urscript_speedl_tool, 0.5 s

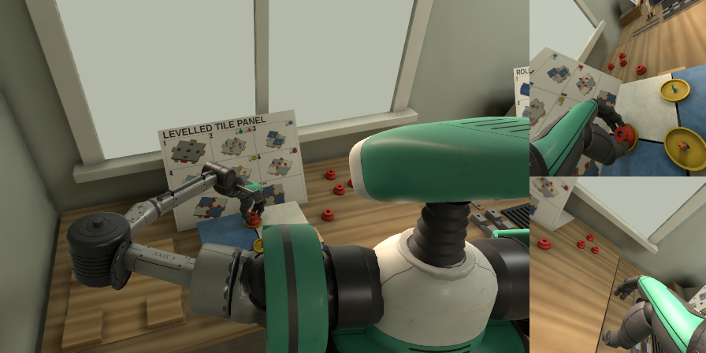R 489 642 771, -1 100 0, -16 0 99, 64, tips 15 7 124, 24 86 126, 7 87 125, -10 41 66, -22 39 59. L -37 714 776, -1 100 1, -60 0 -80, 23, tips 15 -27 124, 24 -65 125, 6 -65 125, -10 -41 58, -21 -40 53. Base. Camera 798, 0 60 80, 100 0 0

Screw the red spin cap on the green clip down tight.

speedl(in_tool([0.000, 0.000, 0.000, 0.00, 0.00, 0.00]), a=5) # right
rq_move(84) # right
set_thumb([0.000, 0.000, 0.000]) # right
set_index([0.000, 0.000, 0.000]) # right
set_middle([0.000, 0.000, 0.000]) # right
set_ring([0.000, 0.000, 0.000]) # right
set_little([0.000, 0.000, 0.000]) # right
speedl(in_tool([0.002, 0.001, 0.003, 0.01, -0.01, 1.76]), a=5) # left
rq_move(234) # left
set_thumb([0.000, 0.000, 0.000]) # left
set_index([0.000, 0.000, 0.000]) # left
set_middle([0.001, -0.001, 0.002]) # left
set_ring([-0.001, -0.005, -0.004]) # left
set_little([-0.001, -0.002, -0.003]) # left
set_base([0.000, 0.000, 0.000])
